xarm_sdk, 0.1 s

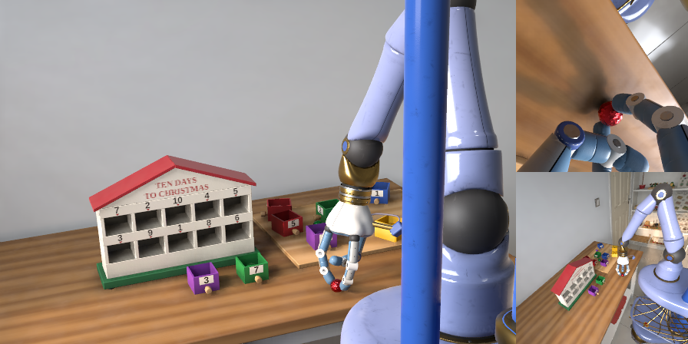R 345 80 23, -9 21 -97, -32 92 23, 30, tips 0 29 103, 18 10 149, -18 10 149. Base. Camera -856 625 683, 90 -29 -32, -32 -95 -5
arm.set_servo_cartesian([344.9, 80.3, 22.5, 166.7, -0.5, -160.5])
arm.set_gripper_position(181)
arm.move_thumb(0.0, 28.6, 102.6)
arm.move_index(17.6, 9.8, 148.8)
arm.move_middle(-18.1, 9.9, 149.2)
base.move(0.0, 0.0, 0.0)

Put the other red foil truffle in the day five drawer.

arm.set_servo_cartesian([344.9, 80.3, 22.1, 166.7, -0.5, -160.5])
arm.set_gripper_position(88)
arm.move_thumb(0.0, 28.6, 101.6)
arm.move_index(14.2, 7.7, 147.8)
arm.move_middle(-13.1, 7.9, 148.2)
